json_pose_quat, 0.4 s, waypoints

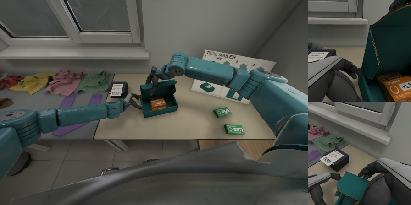R 502 -76 217, -17 47 -87, 98 1 -19, 84, tips 15 -3 124, 21 96 125, 4 97 125. L 507 -6 84, 2 -65 -76, -100 -9 4, 81, tips 18 2 124, 21 -94 126, 4 -94 125. Base. Head -13 56. Camera 114 -15 644, 55 -12 -82, -22 -98 0
{"right": {"position": [0.502, -0.076, 0.217], "rotation": [0.235, -0.694, -0.672, -0.104], "gripper": 0.084, "thumb": [0.015, -0.003, 0.124], "index": [0.021, 0.096, 0.125], "middle": [0.004, 0.097, 0.125]}, "left": {"position": [0.507, -0.006, 0.084], "rotation": [0.248, 0.697, -0.628, 0.241], "gripper": 0.081, "thumb": [0.018, 0.002, 0.124], "index": [0.021, -0.094, 0.126], "middle": [0.004, -0.094, 0.125]}, "base": [0.000, 0.000, 0.000], "head": [-0.220, 0.971]}

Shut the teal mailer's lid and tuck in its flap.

{"right": {"position": [0.468, -0.077, 0.185], "rotation": [0.178, -0.683, -0.689, -0.164], "middle": [0.004, 0.095, 0.126]}, "left": {"position": [0.505, -0.008, 0.079], "rotation": [0.242, 0.698, -0.629, 0.243], "gripper": 0.064, "thumb": [0.015, -0.004, 0.124], "index": [0.021, -0.091, 0.126], "middle": [0.004, -0.092, 0.125]}}
